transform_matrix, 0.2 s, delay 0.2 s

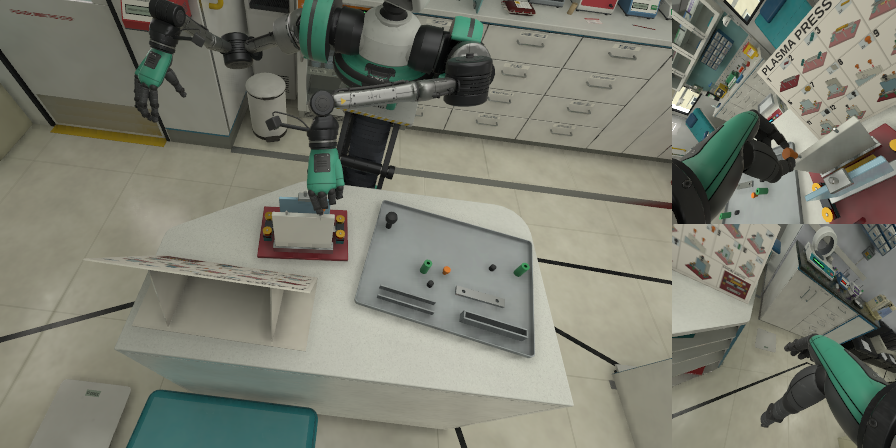R 399 -521 221, -1 0 -100, 98 -20 -1, 96, tips 15 -12 123, 21 106 124, 4 106 125, -13 107 122, -28 104 102. L 589 -30 221, 2 15 -99, -96 -26 -6, 6, tips 15 -31 124, 16 -60 125, 7 -45 63, -10 -43 56, -22 -42 51. Base. Camera 1055 84 868, -55 -9 -83, -27 96 8
right matrix: 0.197 0.980 -0.010 0.399 0.980 -0.197 -0.003 -0.521 -0.005 -0.010 -1.000 0.221; gripper: 0.096; thumb: 0.015 -0.012 0.123; index: 0.021 0.106 0.124; middle: 0.004 0.106 0.125; ring: -0.013 0.107 0.122; little: -0.028 0.104 0.102
left matrix: 0.265 -0.964 0.025 0.589 -0.955 -0.259 0.147 -0.030 -0.135 -0.062 -0.989 0.221; gripper: 0.006; thumb: 0.015 -0.031 0.124; index: 0.016 -0.060 0.125; middle: 0.007 -0.045 0.063; ring: -0.010 -0.043 0.056; little: -0.022 -0.042 0.051
base: 0.000 0.000 0.000

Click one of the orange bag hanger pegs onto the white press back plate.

right matrix: 0.197 0.980 -0.010 0.399 0.980 -0.197 -0.003 -0.521 -0.005 -0.010 -1.000 0.222
left matrix: 0.265 -0.964 0.025 0.588 -0.955 -0.259 0.146 -0.030 -0.135 -0.062 -0.989 0.215; gripper: 0.000; thumb: 0.016 -0.041 0.121; index: 0.017 -0.052 0.123; middle: 0.006 -0.044 0.063; ring: -0.011 -0.043 0.056
